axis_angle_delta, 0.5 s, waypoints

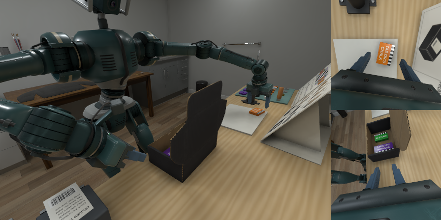R 482 -220 957, -2 71 -70, 100 2 -1, 34. L 580 532 872, 5 26 -96, 98 -22 -1, 82. Base. Camera 773 -396 1224, -64 65 -41, 73 68 -5

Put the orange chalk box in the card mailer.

right position: 0.0 0.0 0.0
left position: 0.3 0.4 -4.7; rotation: 0.18 -0.23 0.96 1.2
base: 0.0 0.0 0.0
